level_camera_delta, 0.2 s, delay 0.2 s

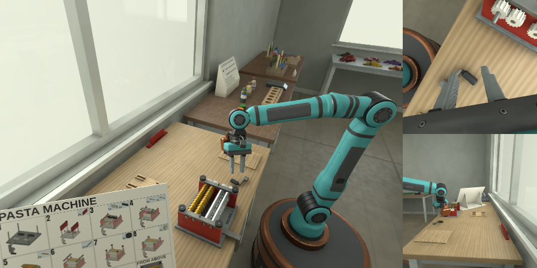R 192 651 770, 5 92 -38, -95 -7 -29, 37. Base. Camera 740, 3 53 85, 100 -6 0

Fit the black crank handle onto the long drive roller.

R500507508534446516500 B500500500
